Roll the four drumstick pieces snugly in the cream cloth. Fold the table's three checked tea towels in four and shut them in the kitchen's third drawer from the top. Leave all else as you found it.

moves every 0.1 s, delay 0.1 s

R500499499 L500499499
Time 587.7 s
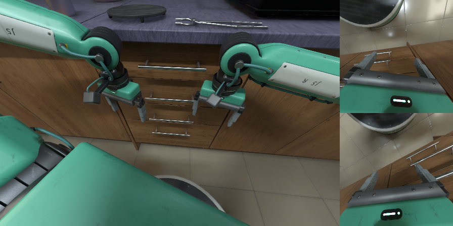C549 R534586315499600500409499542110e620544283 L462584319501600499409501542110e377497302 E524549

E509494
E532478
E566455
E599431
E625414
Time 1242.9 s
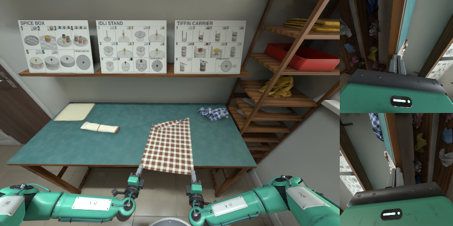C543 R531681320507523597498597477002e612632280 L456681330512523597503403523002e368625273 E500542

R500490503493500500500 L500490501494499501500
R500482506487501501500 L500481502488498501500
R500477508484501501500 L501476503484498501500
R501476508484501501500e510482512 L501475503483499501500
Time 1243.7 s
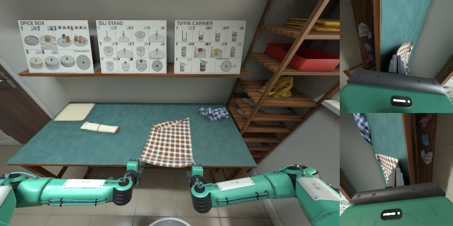C543 R531665326507558581495581442002e619620288 L457665332507558581505419558002e363613281 E500542

R501467511486499501500 L500466508485499501500e498476520
R500467511486499501500 L500466508486499501500e499478519
R500467510486499501500 L500467507486498500500e501478520
R500467510486499501500 L500467507486498500500
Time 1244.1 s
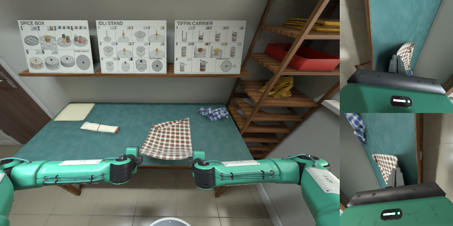C543 R531651331505574567495567426002e621611294 L457651336505574567504433574002e362603289 E500542

R501467511486499501500 L501466508486499501500
R501467511486499501500 L501466508486499501500
R500466512487499500500 L500466509487499501500
R500465514488499500500 L500465510488499500500
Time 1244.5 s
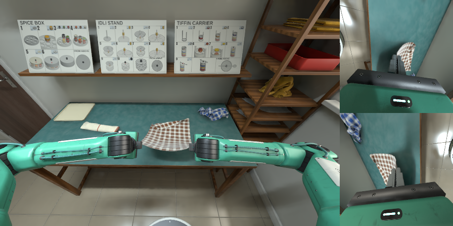C543 R531637337503586551496551414002e621601300 L457636340502586552504448586002e364594297 E500542

R500464515489499500500 L500464512489498500500
R500463515489499501500 L500463512489498500500
R500464514489499501500e493476515 L501464512489499500500
R500464514489499500500e495468516 L501464511489499500500
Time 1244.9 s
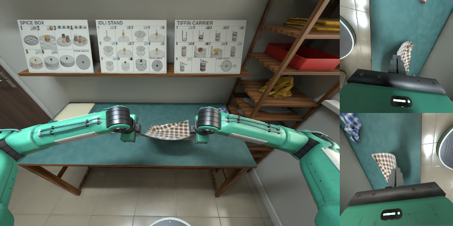C543 R531622343501593537497537407002e619592306 L457621345501593537503463593002e367585303 E500542

R500464515490499500500e494463516 L500464511489499500500
R500464515490499500500e496460514 L500464512490499500500
R500465514492500500500e495463512 L500466512493499500500
R500466513495500500500e496464509 L500467512496500500500e509481511
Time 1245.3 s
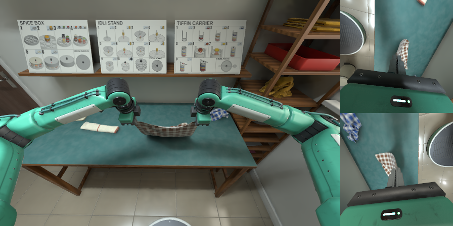C543 R531607350501597523498523403002e617576312 L457607351501597524501476597002e371577309 E500542

R500468512497500500500e497466506 L500468512497500500500e505471509
R501468512498500500500e496471505 L500467512497500500500e507467509
R501468512497500500500e494469505 L500467512497500500500e507465508
R500469511497500500500e494472504 L500470512497500500500e506471506
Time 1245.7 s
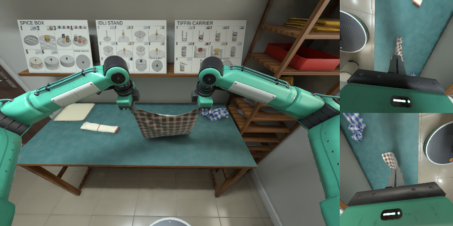C543 R531594356501598519499519402002e616562314 L457593356501598519502481598002e374564312 E500542

R500480507e496484503 L500481507e506483503
Re498495501 L500493502
L500499499
hold
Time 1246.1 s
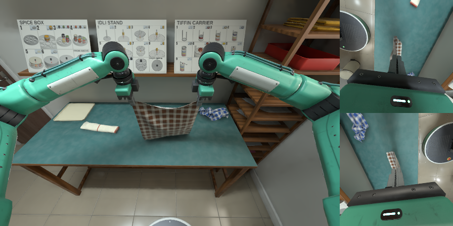C543 R531589358501599517499517402002e615557315 L457588359501598517502483598002e375559313 E500542

hold
R500498499
R500494499e499497501 L500494499e502495501
R500487499e499490501 L500487499e502488501
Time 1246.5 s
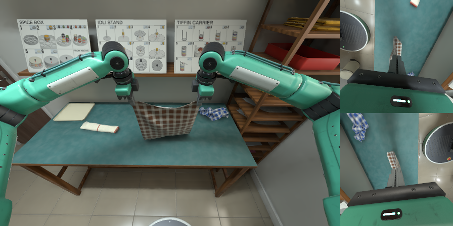C543 R531588358501598517499517402002e615557315 L457588359501598517502483598002e375559313 E500542

R500480498e499484501 L500479498e502483502
R500474498e499479501 L500474498e503479502
R500474498e499477501 L501474498e502477502
R500476499e500478500 L501476499e502476502
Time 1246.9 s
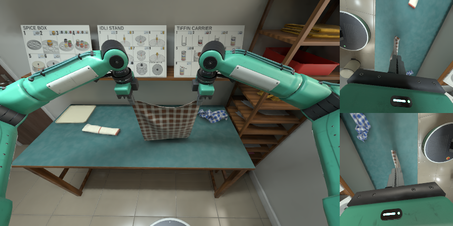C543 R531588358501598517499517402002e615558315 L457587358501598517502483598002e375560313 E500542

R501477499e499479500 L500477499e501478502
R501477499e499479500 L500477499e501479502
R500478499e499480500 L500478498e501479502
R500479498e499480501 L500479498e502480501
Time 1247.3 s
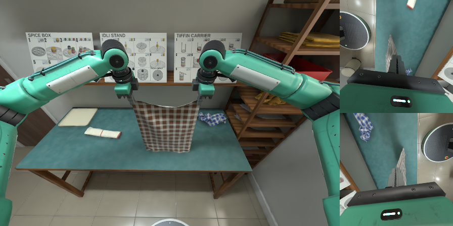C543 R531588358501598517499517402002e615557315 L457587358501598517502483598002e375559313 E500542

R500479498e499480500 L500479499e501480502
R500483499e500483500 L500483499e502482502
R500491499e500490500 L500491499e500489501
hold
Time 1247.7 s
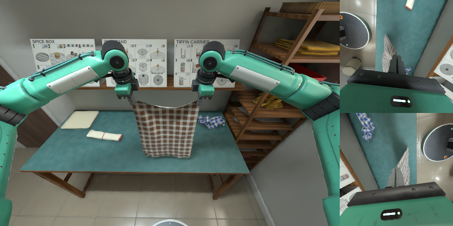C543 R531589358501598517499517402002e615558315 L457589359501598517502483598002e375560313 E500542

hold
hold
hold
hold
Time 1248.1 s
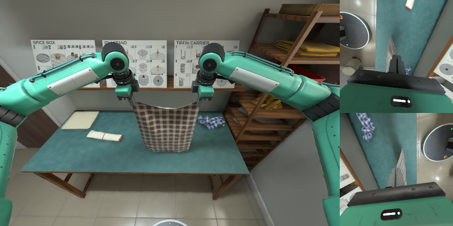C543 R531589358501598517499517402002e615557314 L457589359501598517502483598002e374560313 E500542

hold
hold
hold
hold
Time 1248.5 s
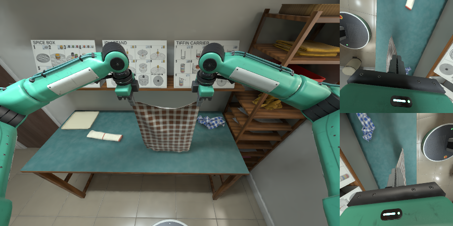C543 R531589358501598517499517402002e615557314 L457589359501598517502483598002e374560313 E500542

hold
hold
hold
hold
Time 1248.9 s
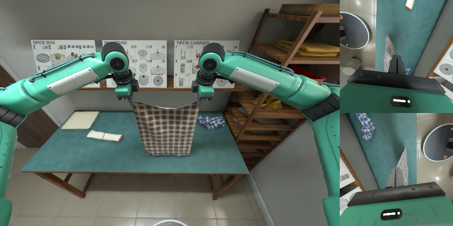C543 R531589358501598517499517402002e615557314 L457589359501598517502483598002e374560313 E500542

hold
hold
hold
hold
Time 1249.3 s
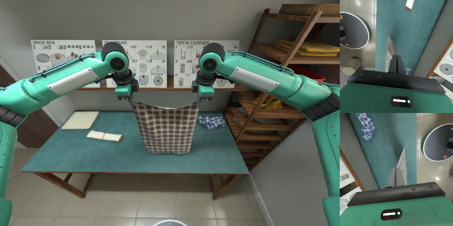C543 R531589358501598517499517402002e615557314 L457589359501598517502483598002e374560313 E500542

hold
hold
hold
hold
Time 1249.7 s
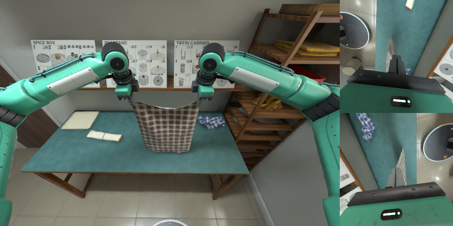C543 R531589358501598517499517402002e615557314 L457589359501598517502483598002e374560313 E500542

hold
hold
hold
hold
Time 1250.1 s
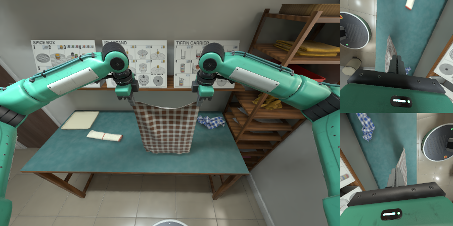C543 R531589358501598517499517402002e615557314 L457589359501598517502483598002e374560313 E500542

hold
hold
hold
hold
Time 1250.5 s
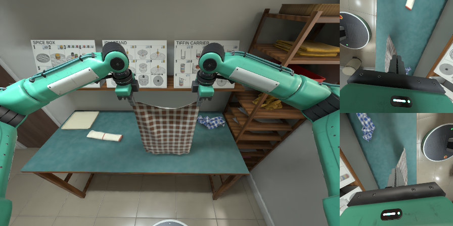C543 R531589358501598517499517402002e615557314 L457589359501598517502483598002e374560313 E500542

hold
hold
hold
hold
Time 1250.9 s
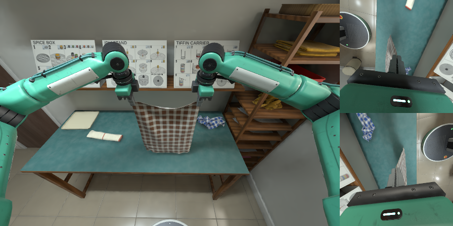C543 R531589358501598517499517402002e615557314 L457589359501598517502483598002e374560313 E500542

hold
R501499500499499500500 L502499497499499500500
R506499508497493500500 L511499490497493500500e508494506
R511498517496486499500 L520498483495486499500e513486509
R514498523495483499500 L526498480494483499500e516486511
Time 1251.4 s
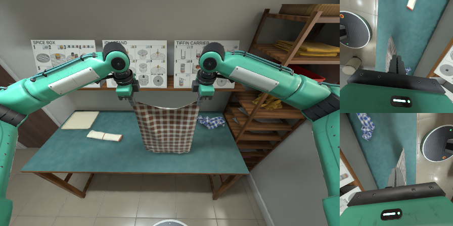C543 R533589360500599514506514401002e616558314 L460589356500599515495485599002e378557315 E500542

R514498523494482499500 L526498479494482498500e517484510
R513498523494482499500 L526498479494482498500e517482509
R512498522495483498500 L524498479494482498500e517487509
R512497522495483498500 L524498479494482498500
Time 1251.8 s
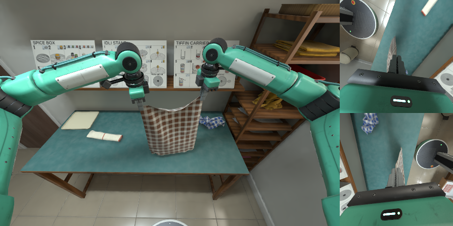C543 R539589370498600505531505405002e613557316 L470588348499600506469494595002e384550318 E500542

R511498522496482498500e490491505 L525498479494482498500
R510499520498482499500e490486505 L529499482496483499500
R507499516500483500500e492488504 L534500485498483499500
R506499514500484500500e491496505 L536500485500484499500
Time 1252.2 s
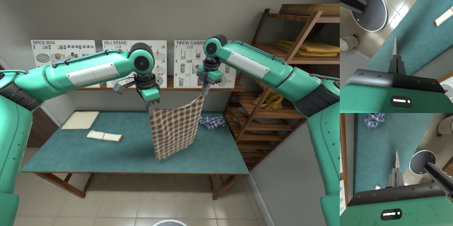C543 R544589380500600499557500418002e610553317 L484588339500600499443500582002e394548323 E500542

R505499514500484500500 L536499485500484500500
R504500514501483500500 L536500486500483500500
R504500515501483500500 L536500487500483499500
R505500514501483500500 L536500486500484499500
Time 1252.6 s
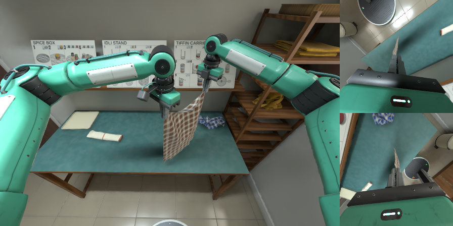C543 R545589386500600500573500432002e607553319 L497588334499600499427500568002e407546328 E500542

R504499514500484499500 L535500486500484499500
R504499514500484499500 L535500485500483500500
R504499514501484500500 L536501486500483500500
R505501510501484500500 L538502490500484499500e537495504
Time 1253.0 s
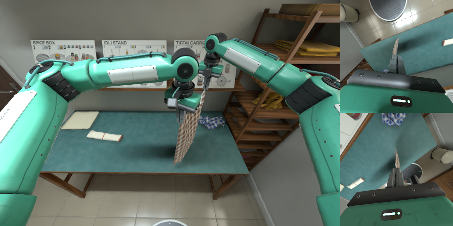C543 R548590394500600499589500454002e603553321 L514589328499600499411500546002e422544330 E500542

R506502506501485500500 L541502494500485499500e539494502
R505503504500485500500 L542503496500485499500
R506503504500485500500e497500501 L542503496500485500500
R505503504500485500500 L542503496500485500500
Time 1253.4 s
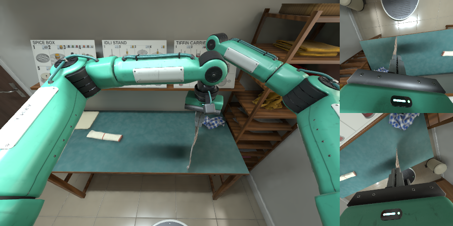C543 R550591396500600499596500472002e602553321 L530590326500600499404500528002e439541331 E500542

R505502504501485500500 L542503496501486499500
R504503504501485500500 L541503496501486499500
R504502504500487499500 L538503496500486499500
R502501502500492499500 L523501497500491499500
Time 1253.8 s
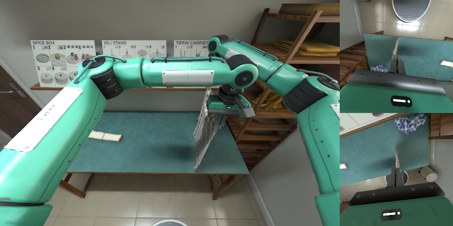C543 R552593399500600500600500493002e602554321 L548592325500600499400500507002e457542328 E500542

L507500498
R497499498
hold
hold
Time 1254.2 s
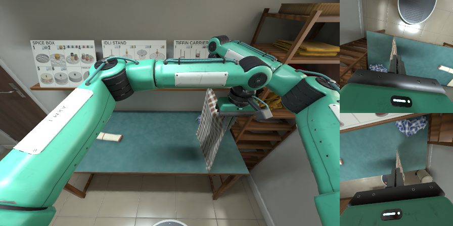C543 R553593399500600500600500498002e602554321 L552592325500600500400500502002e458542328 E500542

hold
hold
R499498498500499500500
hold
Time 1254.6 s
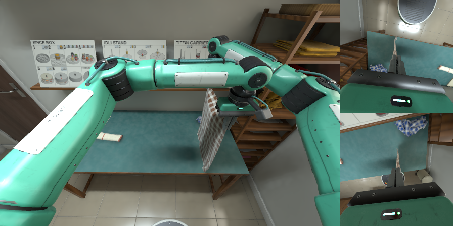C543 R553593399500600500600500498002e602554321 L552592325500600500400500502002e458542328 E500542

hold
hold
hold
R498500498 L498500499
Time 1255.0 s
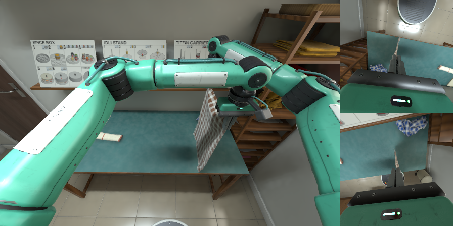C543 R553593399500600500600500499002e602554321 L552592325500600500400500502002e459542328 E500542

R491504498 L491504499
R484508498 L484508499
R479510499 L479510499
R478511499500500500500 L479511499e482503504
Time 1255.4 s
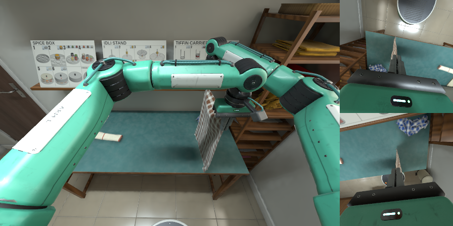C543 R549595399500600500600500499002e599555323 L548595325500600500400500502002e453544329 E500542

R480511499 L480511499e482505504
R480510498 L480510498e482507504
R478510498500500501500 L477511498500500502500e482506503
R474511499500500502500 L474512499
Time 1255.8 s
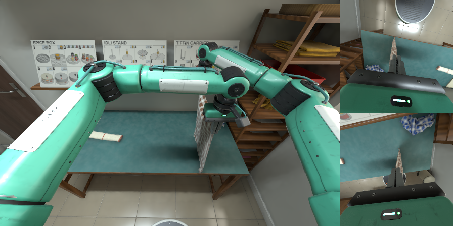C543 R541601399500600500600500498002e595558324 L540600325500600500400500502002e445546331 E500542

R472512499500500502500e483506505 L472512499500499502500
R472512499501500502500 L472511499500499503500
R472511498501500503500 L472512499500500503500
R473511498500500503500 L473512499500500503500
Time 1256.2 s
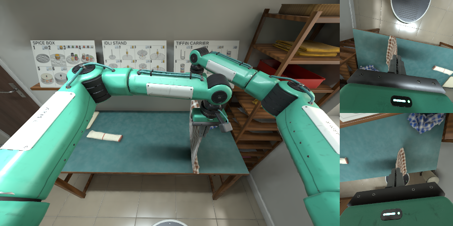C543 R530607399497600500600503498002e589561326 L529606325496600500400496501002e437548332 E500542

R473511499500500503500 L473511499500500502500
R473512499500500502500 L472512499500500503500
R471513499500500503500 L470514499500500504500
R469515499501500504500 L469515499500500504500
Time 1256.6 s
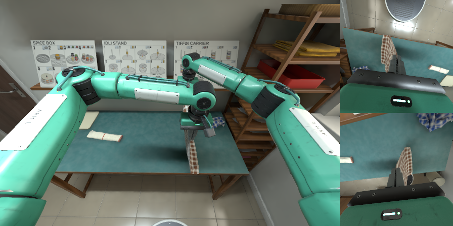C543 R518612399493600500600507498002e582565328 L517611325493600500400493501002e428550332 E500542

R469516499501500505500 L469515499500500504500
R468515498500499505500e478509503 L469516499500500505500
R469516498500500505500e478508503 L469516499500500505500
R469515499501500505500 L469516498500500505500e481504497
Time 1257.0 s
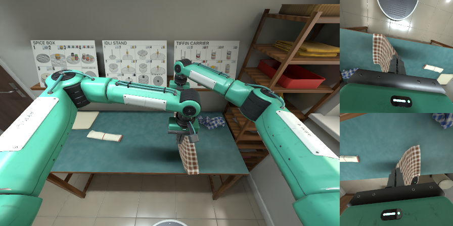C543 R505619399486599499599514499002e574569330 L504618325486599500401486502002e419553331 E500542

R469515499501500505500 L469516498500500505500e481501496
R469515499500500505500 L469516499500500506500e480503496
R471516498500500505500 L471515499500500505500
R473513499500500505500 L473513500500499505500
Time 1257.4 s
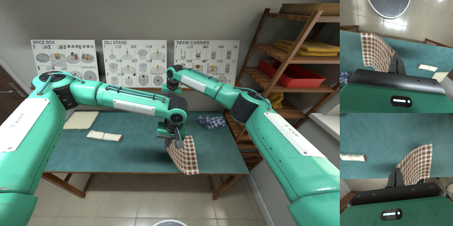C543 R492625400479598500598521498002e566573330 L491624326479598500402479502002e411553330 E500542

R474513499501500505500 L473513499500499505500
R474513498501500505500 L474513498500500505500
R474512499501500505500 L474513499500500505500
R474513499500500505500 L474513499500500505500
